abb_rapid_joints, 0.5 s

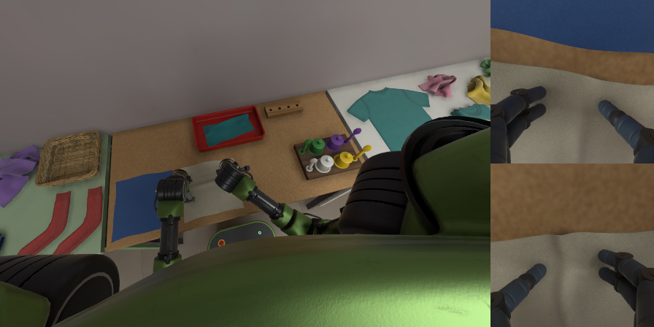R joints -43 -12 119 -27 -78 -137, 368 -18 23, -1 0 -100, -100 2 1, 61, tips 0 -40 145, 12 39 147, -12 39 147. L joints -14 -23 128 -10 -67 -165, 371 169 21, -1 0 -100, 100 1 -1, 61, tips 0 40 145, 12 -39 146, -12 -39 147. Torso joints 612. Base. Camera 90 -15 795, 41 -10 -91, -25 -97 0
T_ROB_R: MoveAbsJ [-43.0,-11.8,119.4,-26.9,-78.1,-137.1], vmax, fine, tool0;
T_ROB_R: g_MoveTo 61.4;
T_ROB_R: Set_thumb [0.0,-39.8,145.4];
T_ROB_R: Set_index [11.5,38.5,146.8];
T_ROB_R: Set_middle [-11.5,38.8,146.7];
T_ROB_L: MoveAbsJ [-13.7,-23.0,127.9,-10.1,-66.8,-164.7], vmax, fine, tool0;
T_ROB_L: g_MoveTo 61.3;
T_ROB_L: Set_thumb [0.0,39.7,145.5];
T_ROB_L: Set_index [11.5,-38.7,146.2];
T_ROB_L: Set_middle [-11.5,-38.8,146.7];
Set_torso [612.1];
Set_base [0.0,0.0,0.0];

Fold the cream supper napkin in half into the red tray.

T_ROB_R: MoveAbsJ [-43.2,-12.0,118.1,-26.9,-77.5,-136.5], vmax, fine, tool0;
T_ROB_R: g_MoveTo 61.9;
T_ROB_R: Set_thumb [0.0,-40.6,145.4];
T_ROB_R: Set_index [11.5,38.9,146.8];
T_ROB_R: Set_middle [-11.5,39.1,146.7];
T_ROB_L: MoveAbsJ [-13.9,-23.5,126.6,-10.5,-64.7,-164.0], vmax, fine, tool0;
T_ROB_L: g_MoveTo 61.8;
T_ROB_L: Set_thumb [0.0,40.0,145.5];
T_ROB_L: Set_index [11.5,-38.4,146.1];
T_ROB_L: Set_middle [-11.5,-39.2,146.7];
Set_base [0.0,0.1,0.0];
